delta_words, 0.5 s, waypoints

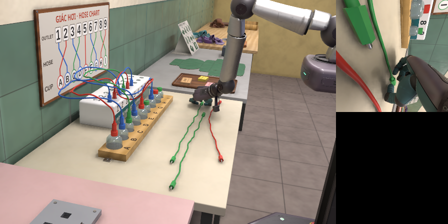R 201 565 1636, 17 68 71, -97 0 23, 14, tips 16 26 106, 17 67 107, 6 43 74, -10 40 66, -21 39 60. Base. Camera 566, 2 35 94, 100 -6 0

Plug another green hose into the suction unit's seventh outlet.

R down 6 near 1 tipaway 0 close 8t502505501i501494501m500500500r500500499l501500499 B500500500
